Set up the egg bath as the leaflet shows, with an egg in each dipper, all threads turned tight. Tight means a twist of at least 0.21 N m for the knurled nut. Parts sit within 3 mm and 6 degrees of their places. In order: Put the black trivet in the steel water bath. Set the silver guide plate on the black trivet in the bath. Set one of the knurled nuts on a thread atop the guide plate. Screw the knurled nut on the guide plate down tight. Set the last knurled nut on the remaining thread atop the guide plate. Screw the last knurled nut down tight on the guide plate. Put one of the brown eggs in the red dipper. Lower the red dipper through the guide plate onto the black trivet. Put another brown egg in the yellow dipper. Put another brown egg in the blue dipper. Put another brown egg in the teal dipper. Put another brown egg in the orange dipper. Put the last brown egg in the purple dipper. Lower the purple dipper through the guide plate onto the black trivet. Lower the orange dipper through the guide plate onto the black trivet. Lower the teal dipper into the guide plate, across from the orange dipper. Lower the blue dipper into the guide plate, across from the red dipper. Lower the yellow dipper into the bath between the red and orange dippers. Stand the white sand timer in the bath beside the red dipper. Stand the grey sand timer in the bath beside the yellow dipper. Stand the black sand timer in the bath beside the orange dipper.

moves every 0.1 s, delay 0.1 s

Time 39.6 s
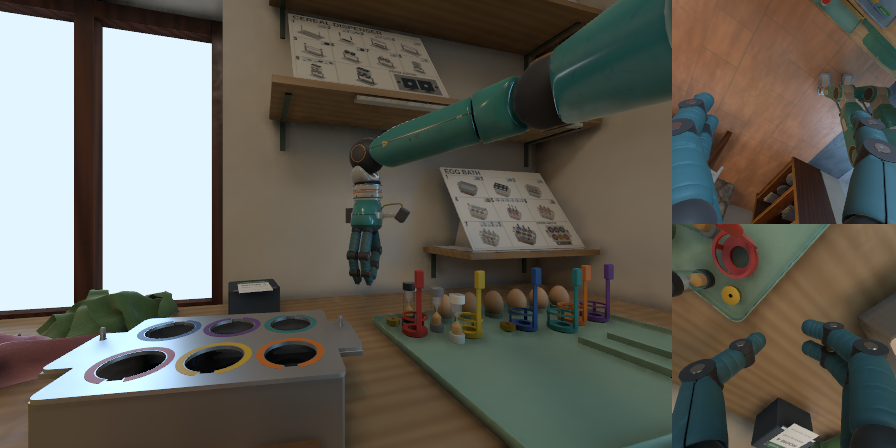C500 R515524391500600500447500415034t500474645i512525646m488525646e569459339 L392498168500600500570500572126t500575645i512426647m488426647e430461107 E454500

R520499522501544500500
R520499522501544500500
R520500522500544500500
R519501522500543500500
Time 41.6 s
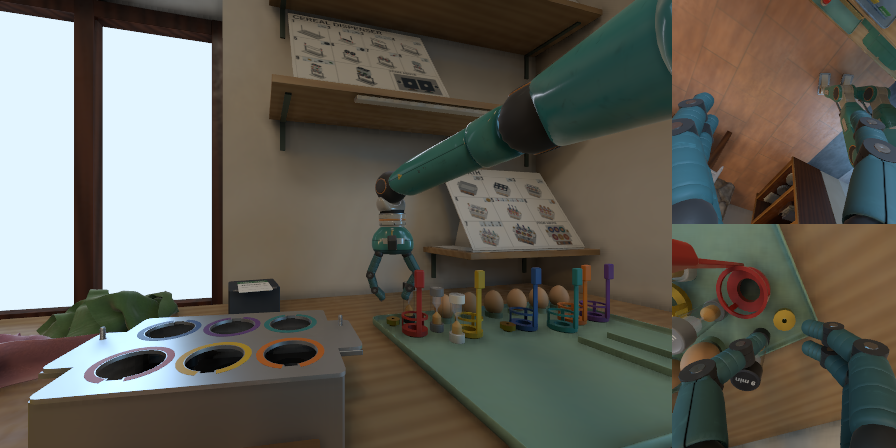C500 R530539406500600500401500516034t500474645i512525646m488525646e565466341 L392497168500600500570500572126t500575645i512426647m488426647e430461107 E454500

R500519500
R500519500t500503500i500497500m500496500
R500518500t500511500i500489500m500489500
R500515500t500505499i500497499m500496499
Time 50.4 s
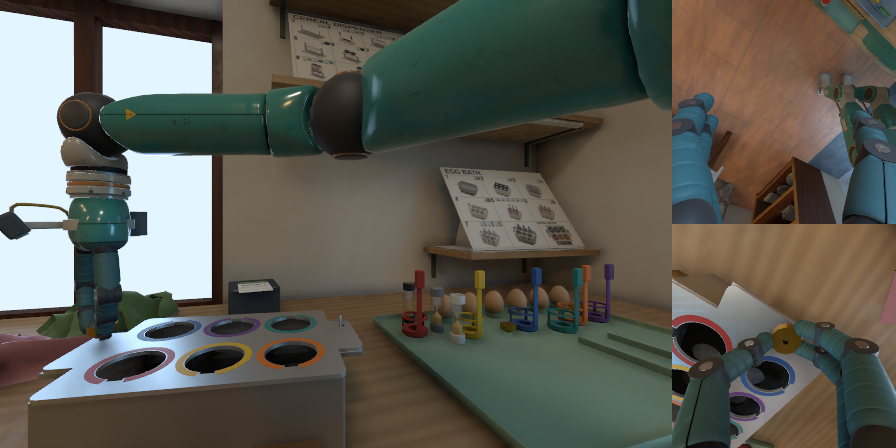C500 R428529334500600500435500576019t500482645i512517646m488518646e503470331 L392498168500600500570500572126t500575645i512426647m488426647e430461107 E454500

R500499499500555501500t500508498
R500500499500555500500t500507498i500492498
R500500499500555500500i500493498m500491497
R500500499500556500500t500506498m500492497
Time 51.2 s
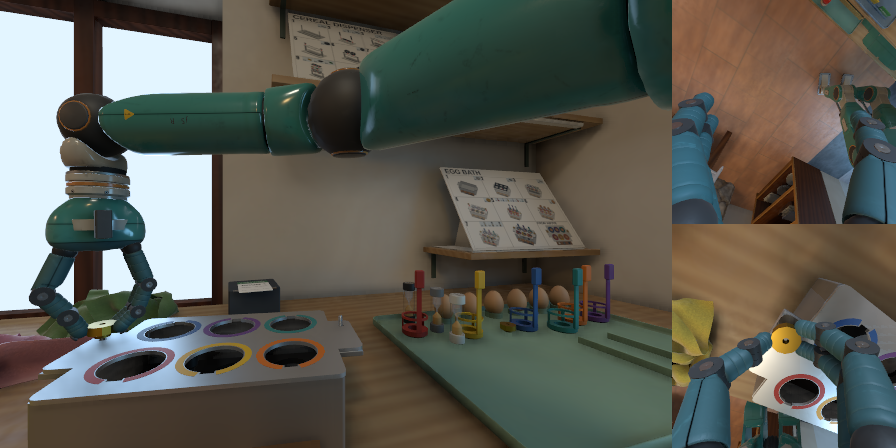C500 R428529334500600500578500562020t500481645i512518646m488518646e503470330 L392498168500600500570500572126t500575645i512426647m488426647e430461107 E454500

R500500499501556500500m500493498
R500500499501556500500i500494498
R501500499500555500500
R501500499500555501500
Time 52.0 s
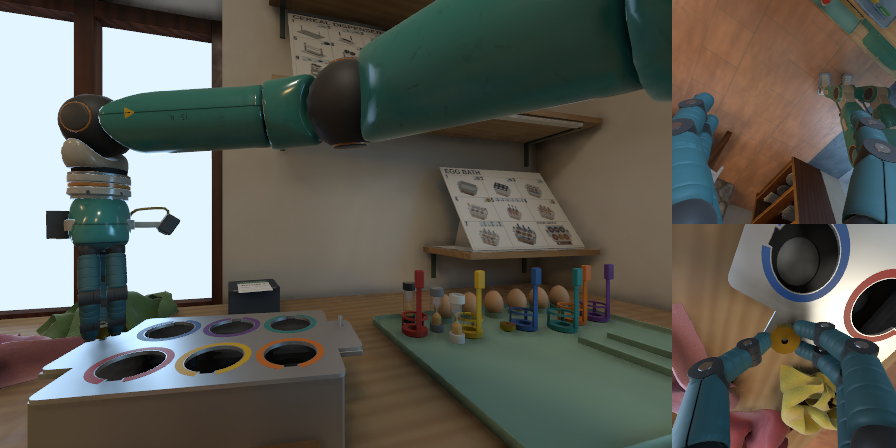C500 R428529335500600500558500419020t500480645i512517646m488517646e502467330 L392497168500600500570500572126t500575645i512426647m488426647e430461107 E454500

R501500499500555500500
R501500499500555500500
R501500499500555500500
R501500499500555500500
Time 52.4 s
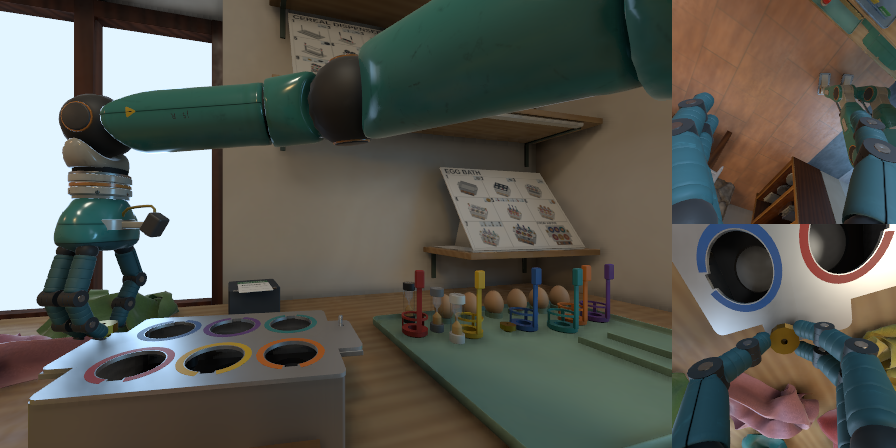C500 R428529334500600500481500402020t500480646i512517646m488517646e503466330 L392497168500600500570500572126t500575645i512426647m488426647e430461107 E454500

R501500499501554501500e501494500
R501500499501554501500
R501500499500551500500
R501500499499532500500
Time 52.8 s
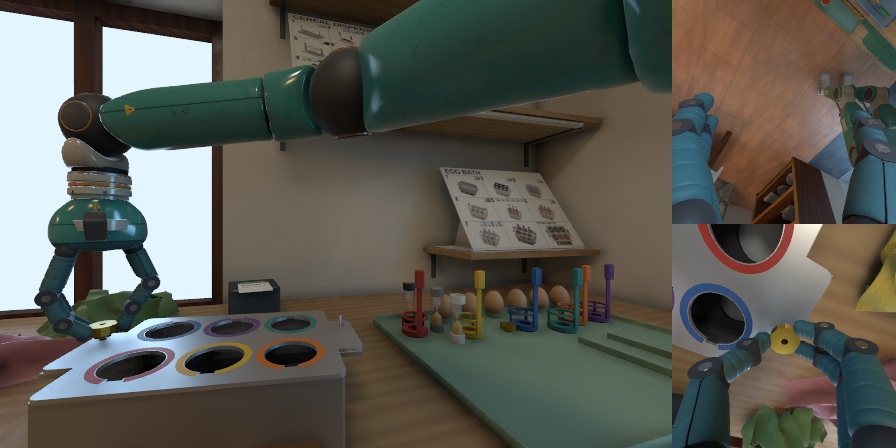C500 R428529334500600501416500445020t500480646i512517646m488518646e503464330 L392497168500600500570500572126t500575645i512426647m488426647e430461107 E454500

R501500499500513500500
R501500499500502500500
hold
hold
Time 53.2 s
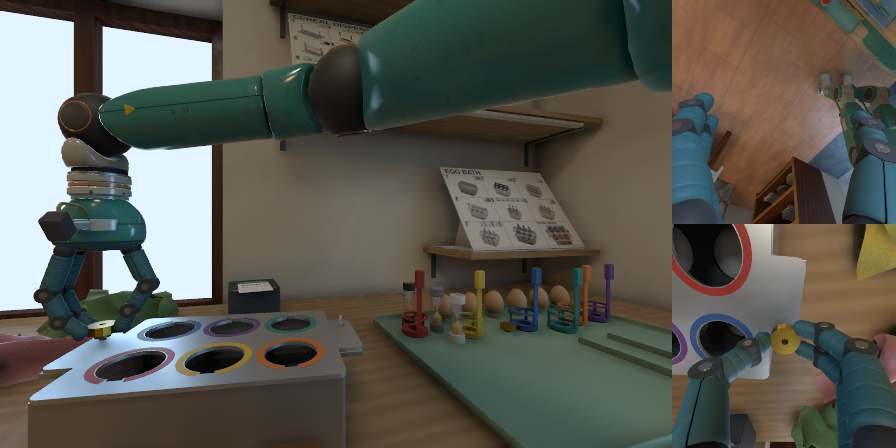C500 R428529334500600500404500472020t500480645i512517646m488518646e503464330 L392498168500600500570500572126t500575645i512426647m488426647e430461107 E454500

R500500500500500500500
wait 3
R501500499500499500500t500507498i500496499m500495499
R501500499500498500500t500503499i500498499m500498499
R501500499500497500500t500499500i500501500m500501500
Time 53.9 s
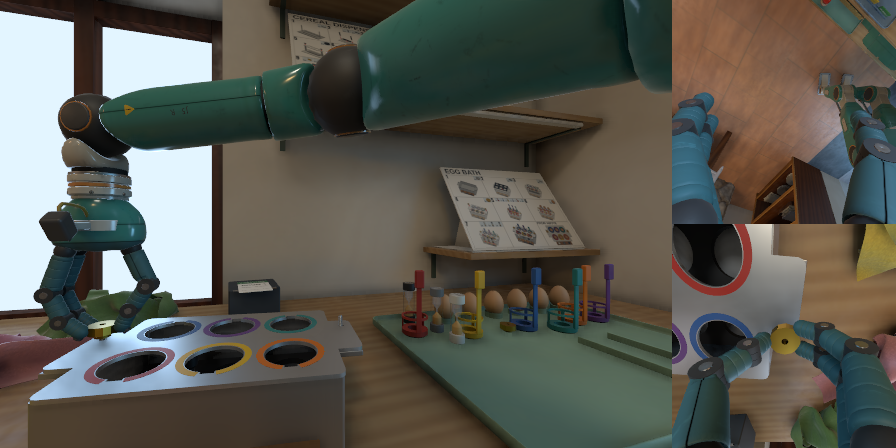C500 R428529334500600500404500472020t500480645i512517646m488518646e503464330 L392498168500600500570500572126t500575645i512426647m488426647e430461107 E454500

R501500499499493500500t500498500i500502500m500502500
R500500500499475500500t500496500i500503500m500503500
R500500500500456500500t500496500i500504500m500504500
R500500500500446500500t500494500i500506500m500506500
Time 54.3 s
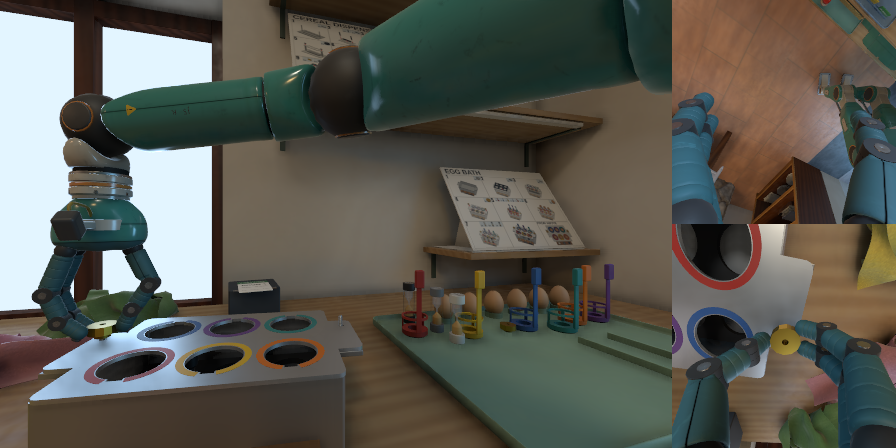C500 R428529334500600500410500456025t500478646i512519646m488521647e503464330 L392498168500600500570500572126t500575645i512426647m488426647e430461107 E454500

R500500501500445499500i500506500
R500500502500445499500
R499500500500445500500
R499501500500444500500
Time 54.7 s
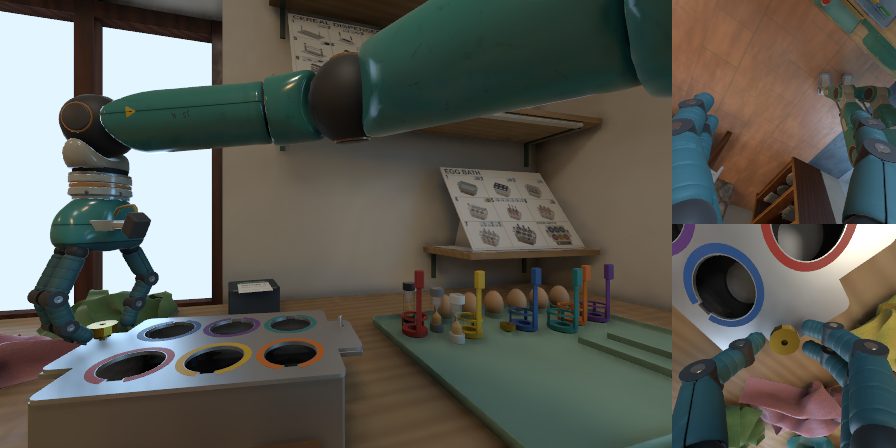C500 R428529334500600500470500405036t500473646i512525646m488526647e503466330 L391498168500600500570500572126t500575645i512426647m488426647e430461107 E454500

R499501500500444500500
R499500500500444499500
R500500500500444499500
R500500499499444500500
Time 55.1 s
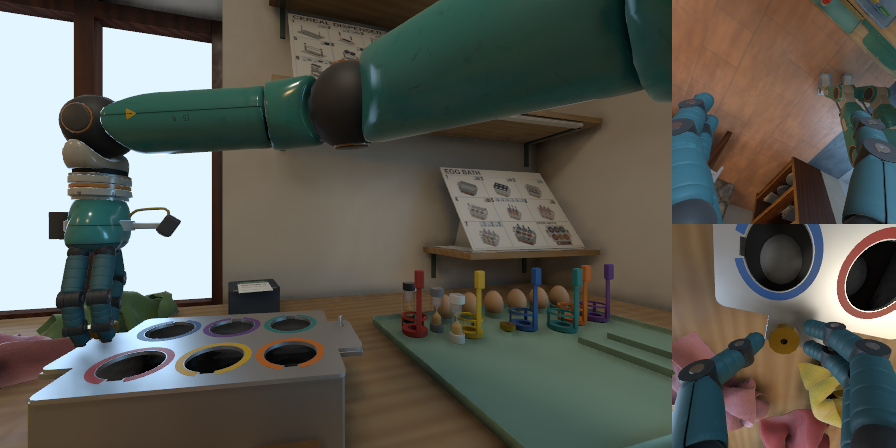C500 R428529335500600500550500413037t500472646i512526646m488527647e503467330 L392498168500600500570500572126t500575645i512426647m488426647e430461107 E454500

R500500499499444500500
R500500500500444500500
R499500500500445500500
R500500499500444499500
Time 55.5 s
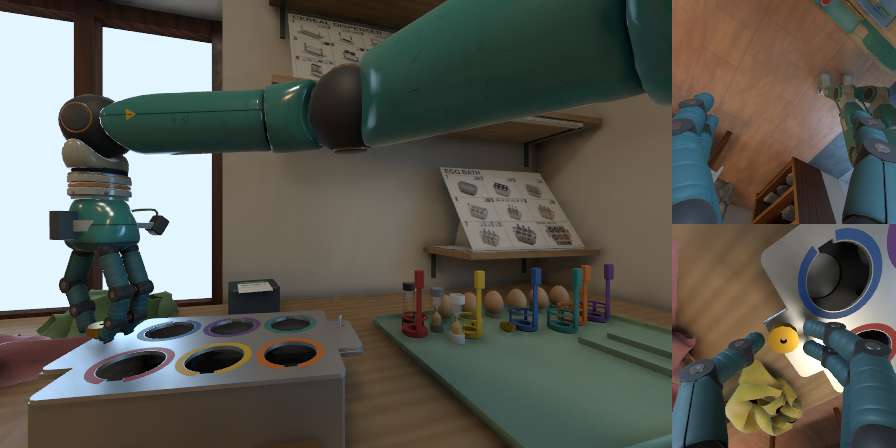C500 R428529334500600500598500478037t500472646i512526646m488527647e503469330 L392498168500600500570500572126t500575645i512426647m488426647e430461107 E454500

R500500499500444499500
R500500500500444500500
R500500500500445500500
R501500500499445500500
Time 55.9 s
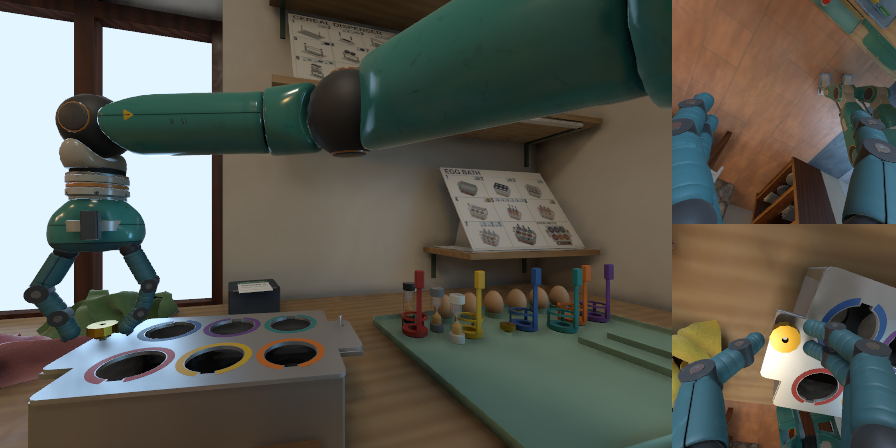C500 R428529334500600500582500557037t500472646i512526646m488527647e503470330 L392498168500600500570500572126t500575645i512426647m488426647e430461107 E454500

R501500500499444500500
R501501500500444500500
R500501500500444499500
R500500500500445499500
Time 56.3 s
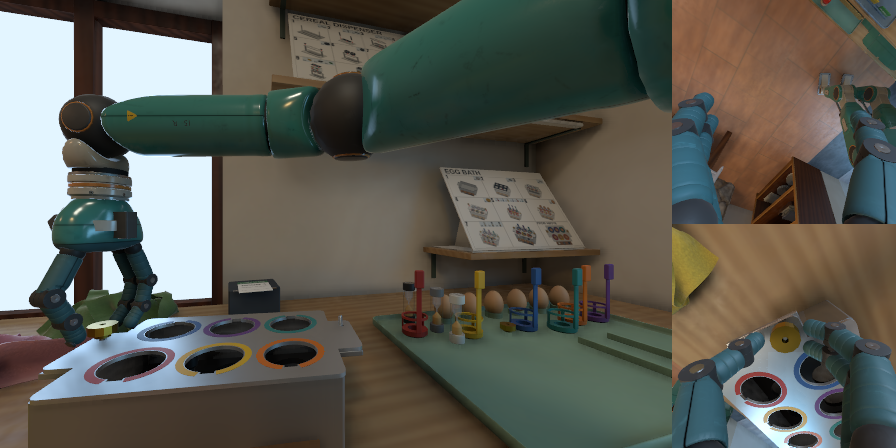C500 R428529334500600500514500599037t500472646i512526646m488527647e503470331 L392498168500600500570500572126t500575645i512426647m488426647e430461107 E454500

R500500500500444500500
R501500501499444500500
R501500501499444499500t500504500i500497501m500495500
R500500500500445499500t500505500i500496501
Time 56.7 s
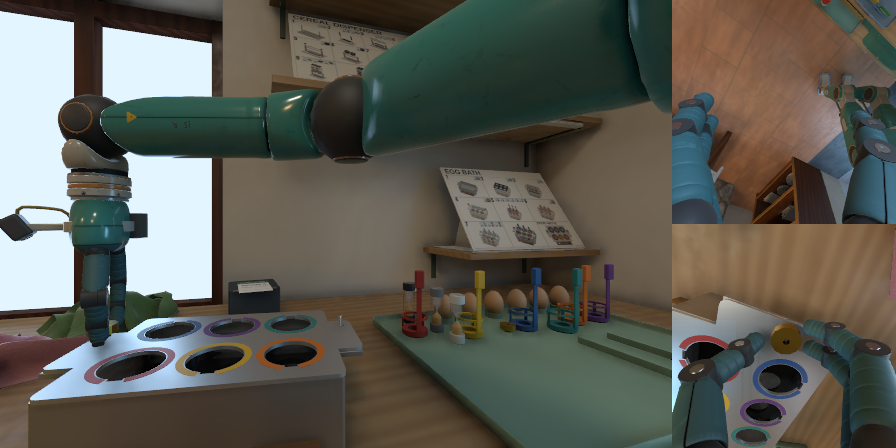C500 R429529334500600500437500578037t500472646i512526646m488527647e503471331 L392498168500600500570500572126t500575645i512426647m488426647e430461107 E454500

R500500500500448500500t500505500i500496500m500495500
R500500500500467500500t500505500i500494500m500495500
R500500501500488500500t500503499i500497499m500498499
Rt500506499i500495499m500495499
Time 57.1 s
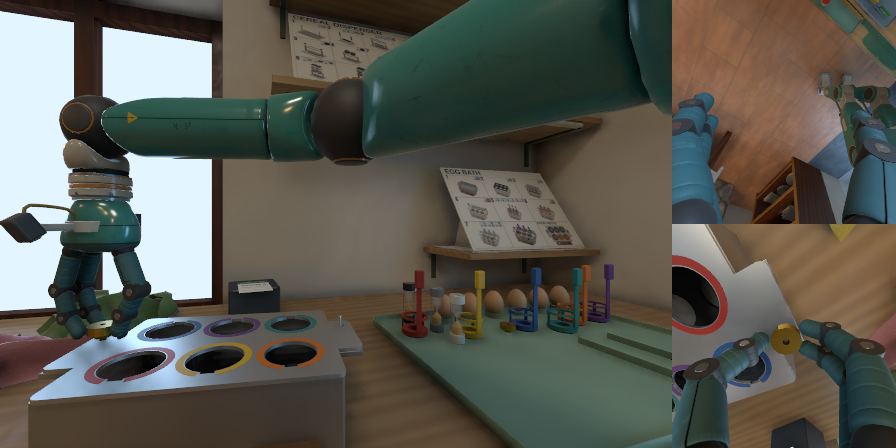C500 R429529334500600500402500520027t500478646i512522647m488521647e503472331 L392498168500600500570500572126t500575645i512426647m488426647e430461107 E454500

R500500500500500500500t500507497i500495498m500494498
Rt500506498
Rt500507498i500495499m500494499
hold
Rm500494498
R500500500500504500500t500507498i500495499m500493498
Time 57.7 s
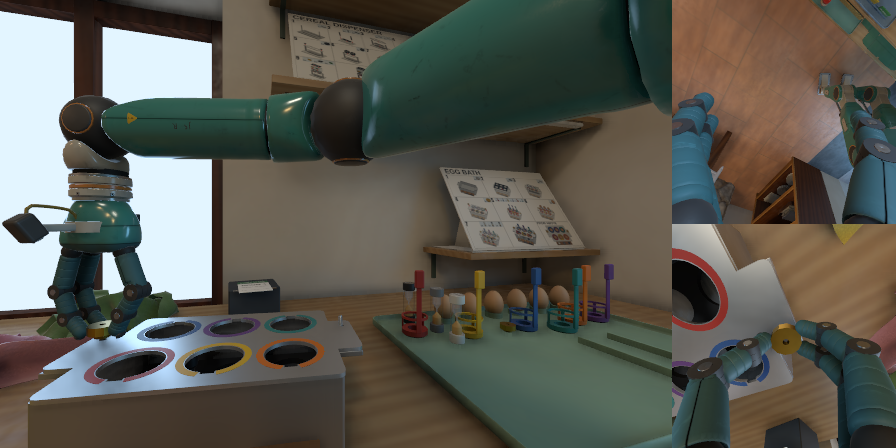C500 R429529334500600500402500518022t500480645i512519646m488520647e503472331 L392498168500600500570500572126t500575645i512426647m488426647e430461107 E454500

R500500499500523500500
R500500499500544500500t500508497i500494498e500496500
R500500499500554500500
R500500499500556500500
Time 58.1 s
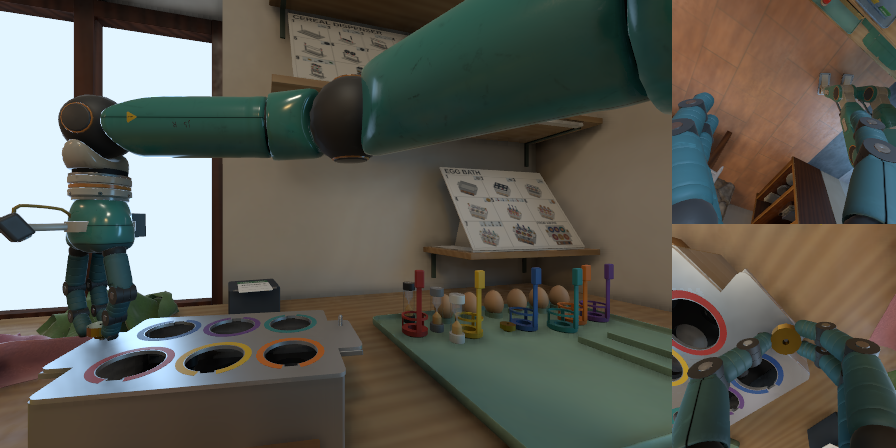C500 R429529334500600500418500558021t500481645i512518646m488519646e503471331 L392497168500600500570500572126t500575645i512426647m488426647e430461107 E454500

R499500499500556501500
R499500499501556501500
R499500500501556500500
R499500500500556500500
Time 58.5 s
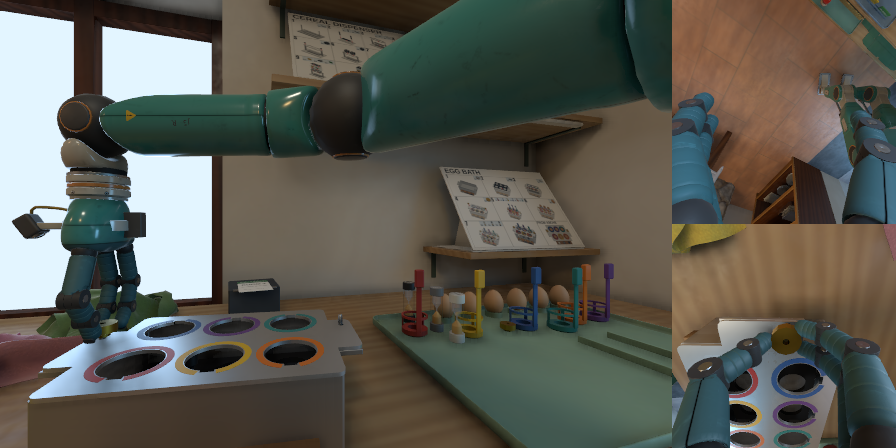C500 R428529334500600500487500599021t500481645i512518646m488520647e503470331 L392497168500600500570500572126t500575645i512426647m488426647e430461107 E454500

R499500500500556501500
R500500500500556501500
R500500500500557500500
R500500500500557500500
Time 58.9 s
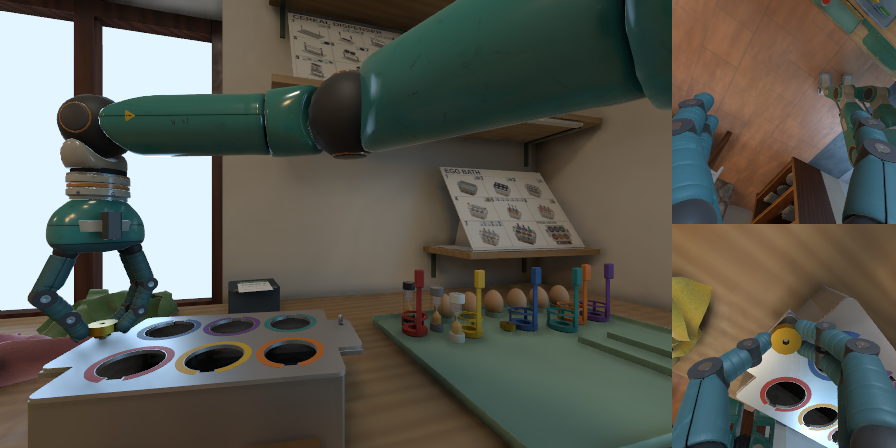C500 R428529334500600500565500576021t500481645i512518646m488519646e503470331 L392497168500600500570500572126t500575645i512426647m488426647e430461107 E454500

R500500500501556500500e499495498
R500500501500556500500
R500500501500556500500
R500500501500556500500
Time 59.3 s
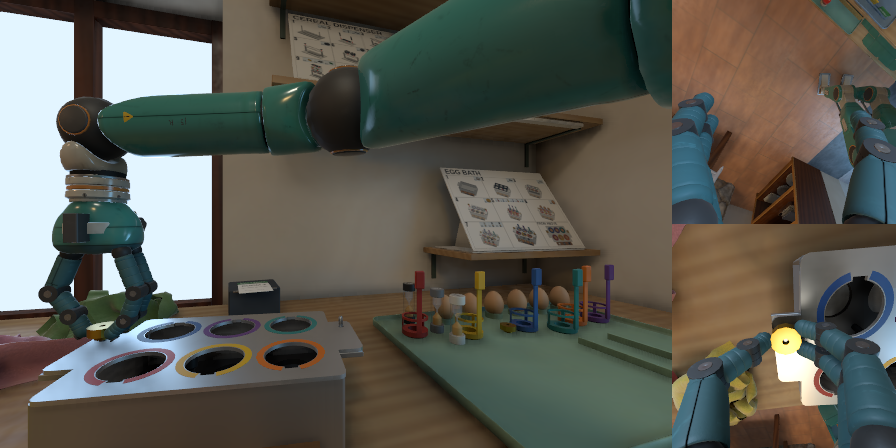C500 R428530334500600500600500504021t500481645i512518646m488519646e502469330 L392498168500600500570500572126t500575645i512426647m488426647e430461107 E454500

R500500500501557500500
R500500500501557501500
R501500500501556501500
R501500500500556500500
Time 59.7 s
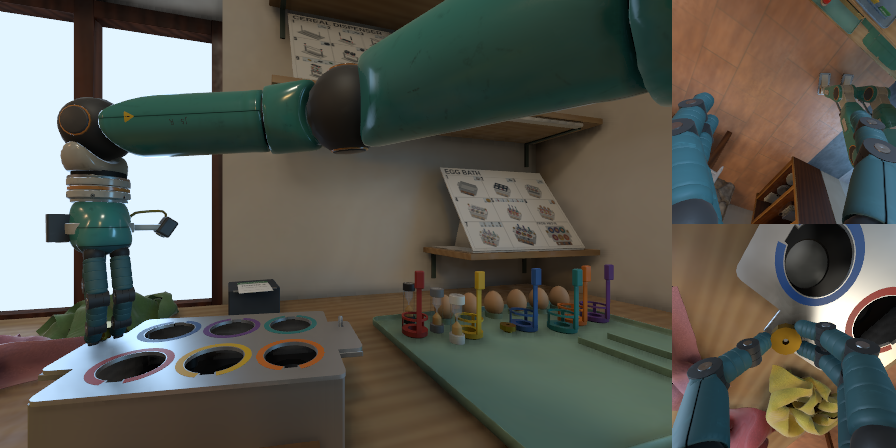C500 R428530335500600500570500428021t500481645i512518646m488519646e502469330 L392498168500600500570500572126t500575645i512426647m488426647e430461107 E454500

R501500500500556500500
R501500500500556500500e500494500
R501500500500556500500
R501500500500556500500
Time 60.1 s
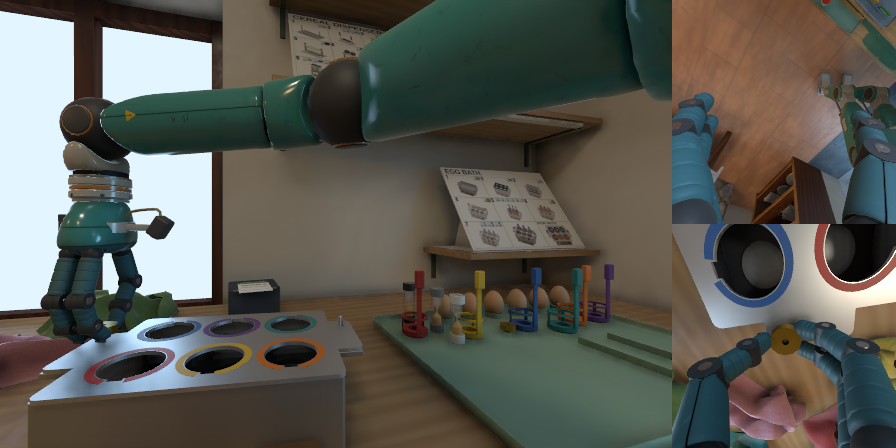C500 R428529335500600500495500400021t500480645i512518646m488519646e503467330 L392498168500600500570500572126t500575645i512426647m488426647e430461107 E454500

R501500500501557501500
R501500500501557500500
R501500499500556500500
R501500499500552500500
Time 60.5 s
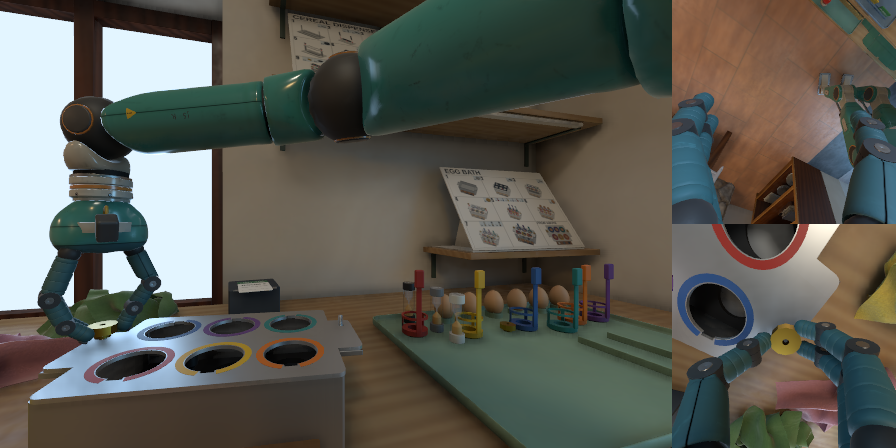C500 R428529335500600500422500437021t500481645i512518646m488519646e503465330 L392497168500600500570500572126t500575645i512426647m488426647e430461107 E454500

R500500500500533500500
R500500500500513500500
hold
hold
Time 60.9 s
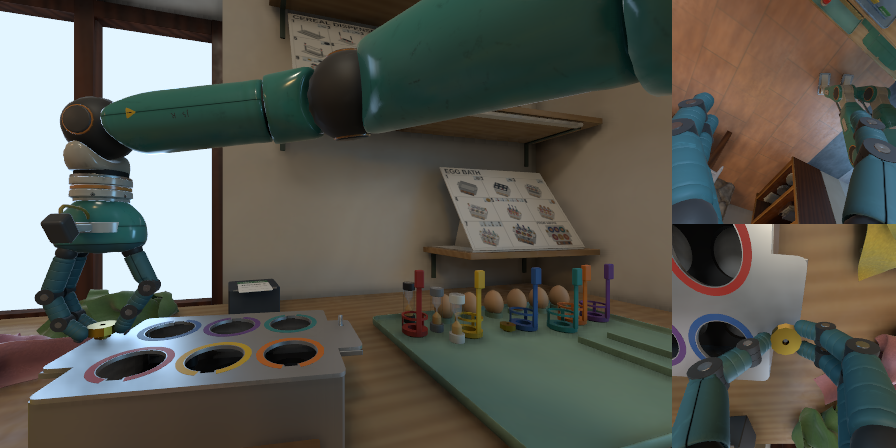C500 R428529335500600500404500473021t500481645i512518646m488519646e503465330 L392497168500600500570500572126t500575645i512426647m488426647e430461107 E454500

R500500500500498500500t500506499i500496499m500494499
Rt500502500i500499500m500498500
R500500500500498500500t500499500i500501500m500501500
R500500500500494500500t500498500i500502500m500502500
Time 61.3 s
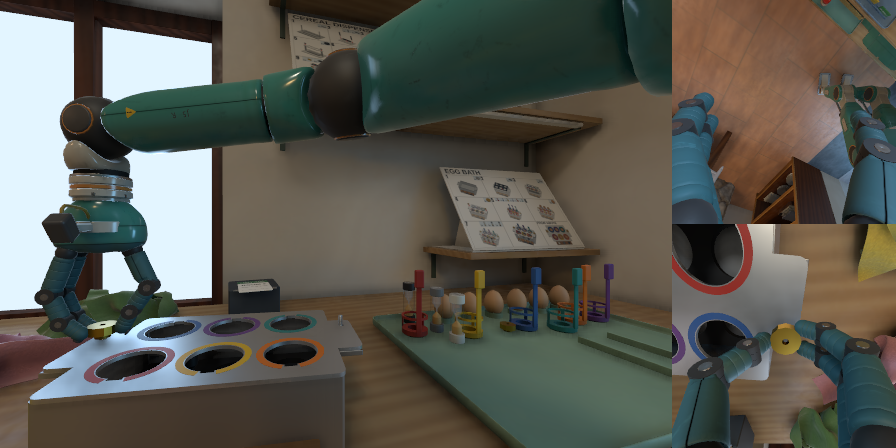C500 R428529335500600500404500471022t500480646i512518646m488520647e503465330 L392497168500600500570500572126t500575645i512426647m488426647e430461107 E454500

R500500500500475500500t500497500i500503500m500504500
R500500500500456500500t500496500i500504500m500505500
R500500501500447500500t500494500i500506500m500505500
R500500501500445499500t500496500
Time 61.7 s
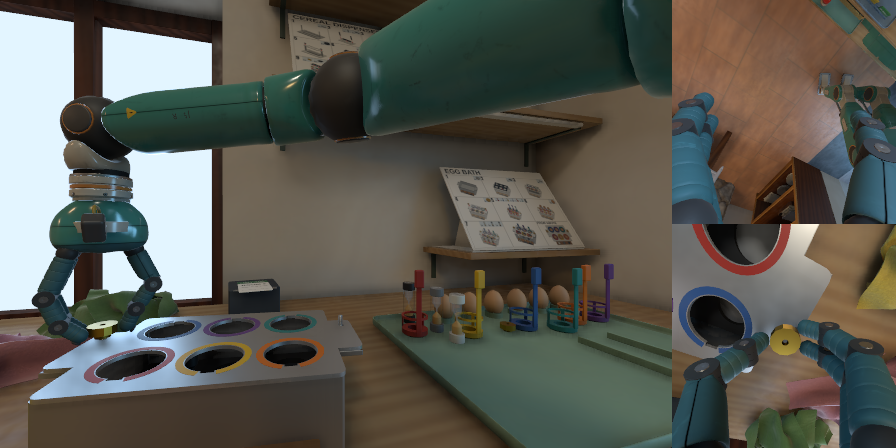C500 R428529335500600500426500432030t500476646i512522646m488524647e503465330 L392497168500600500570500572126t500575645i512426647m488426647e430461107 E454500

R499500500500444499500
R499500500499444500500t500499500i500502500
R499500500499444500500
R500500500500444500500
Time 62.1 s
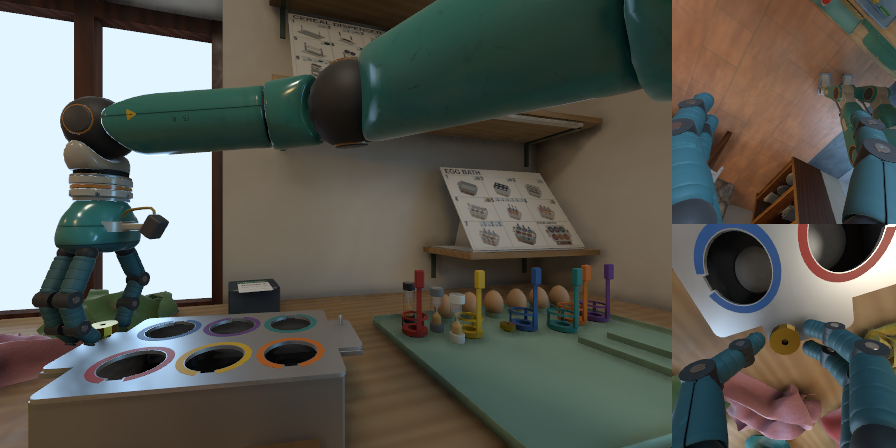C500 R428529335500600499500499400036t500473646i512526646m488526647e503467330 L392497168500600500570500572126t500575645i512426647m488426647e430461107 E454500

R500500499500444500500
R499500500500444499500
R499500500500445499500
R499500499500445500500
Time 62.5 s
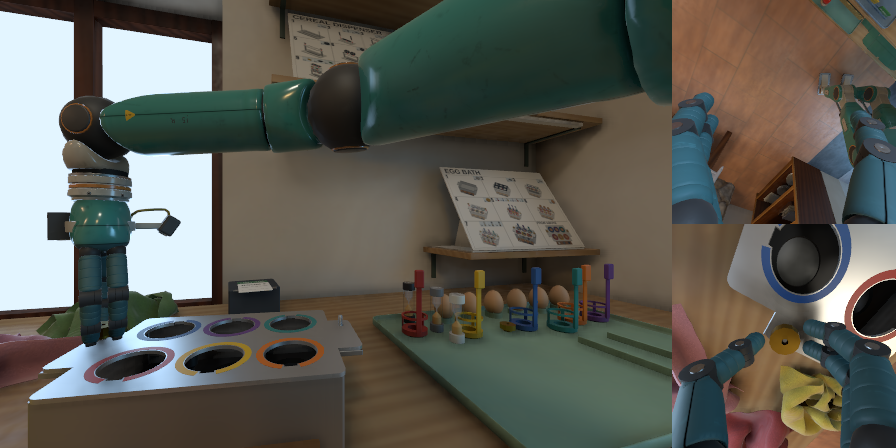C500 R428529335500600500574500432037t500472646i512526646m488526647e503468330 L392497168500600500570500572126t500575645i512426647m488426647e430461107 E454500

R500500499500444500500
R500500500500444500500
R500500500499445500500
R500500499499444499500
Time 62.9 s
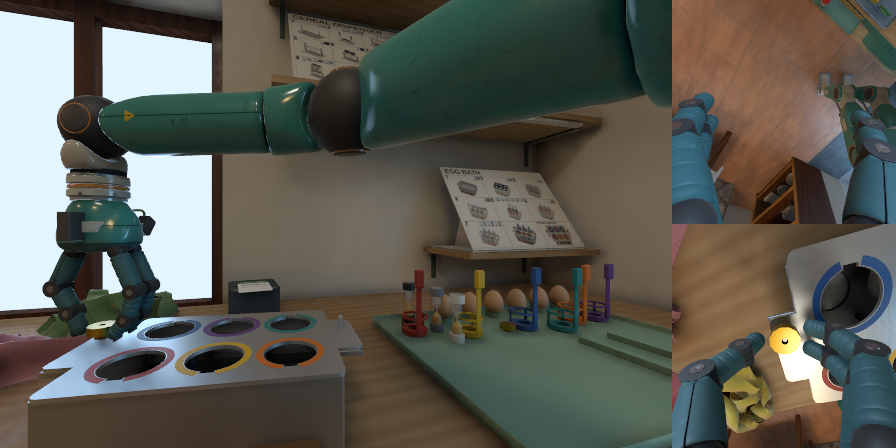C500 R428529334500600500600500508037t500472646i512526646m488526647e503469330 L392497168500600500570500572126t500575645i512426647m488426647e430461107 E454500

R500500499500444499500
R500500500500445500500
R501500500500444500500
R501500500500444500500
